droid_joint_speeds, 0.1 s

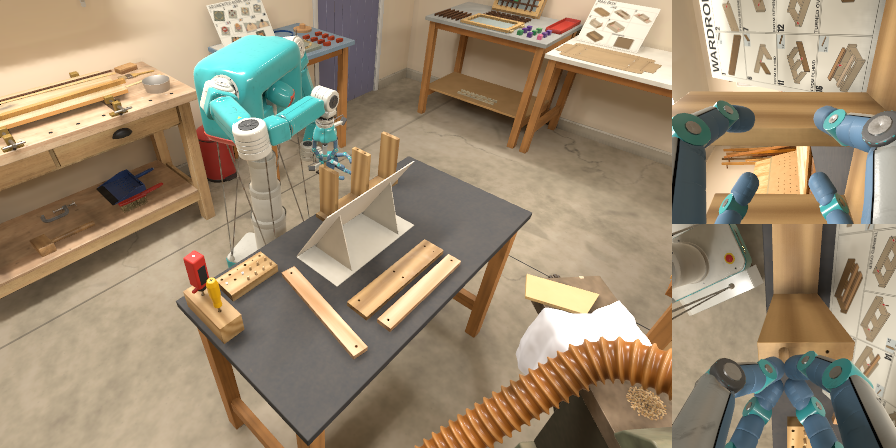R joints 75 59 -61 118 -87 94 -38, 390 -203 262, -1 1 -100, 38 -93 -2, 5, tips 0 -9 123, 10 0 123, 0 10 123, -10 0 123. L joints 14 12 -68 98 -74 -51 134, 405 -31 112, 94 -35 1, -24 -67 -71, 57, tips 0 35 123, 34 0 123, 0 -35 123, -35 0 123. Torso joints 495. Base. Camera 886 -1359 1033, -28 71 -65, 93 37 1

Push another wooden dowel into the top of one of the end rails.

[-0.01, 0.01, 0.00, -0.01, -0.01, -0.01, -0.02, 1.00, 0.000, 0.016, 0.001, -0.013, 0.000, 0.001, 0.000, -0.013, 0.001, 0.013, 0.000, 0.001, 0.00, 0.00, 0.00, 0.00, 0.00, 0.00, 0.00, 0.55, 0.000, 0.000, 0.000, 0.000, 0.000, 0.000, 0.000, 0.000, 0.000, 0.000, 0.000, 0.000, 0.000, 0.000, 0.000, 0.00]
